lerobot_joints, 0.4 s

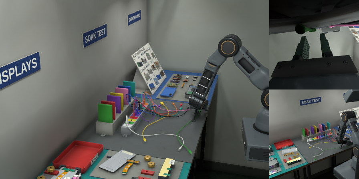R joints 13 39 122 -87 60 -20, 400 -247 36, -8 -87 -49, 100 -10 1, 30. Torso joints 503. Base. Camera 374 1641 802, 20 -92 -34, -98 -21 0
{"j1.pos": 13.3, "j2.pos": 39.3, "j3.pos": 122.5, "j4.pos": -87.4, "j5.pos": 59.7, "j6.pos": -20.4, "grip.pos": 32, "t1.pos": 503.3, "forward.pos": 0.0, "left.pos": 0.0, "turn_left.pos": 0.0}

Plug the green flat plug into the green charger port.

{"j1.pos": 13.2, "j2.pos": 41.3, "j3.pos": 122.2, "j4.pos": -89.5, "j5.pos": 59.3, "j6.pos": -18.5, "grip.pos": 24, "t1.pos": 503.3, "forward.pos": 0.0, "left.pos": 0.0, "turn_left.pos": 0.0}
